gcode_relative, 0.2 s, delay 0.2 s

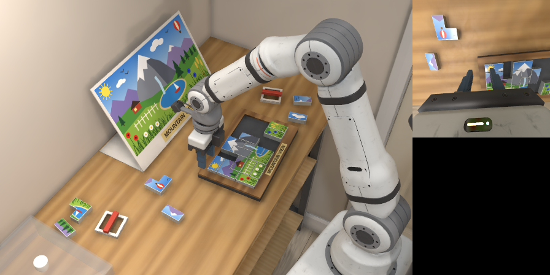R 516 32 86, 0 0 -100, 23 -97 0, 39. Base. Camera -88 724 1136, 45 -52 -73, -75 -66 0

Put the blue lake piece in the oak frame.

G91 G1 X25.0 Y37.7 Z0.5 A0.1 B0.2 C-0.3 S38.6
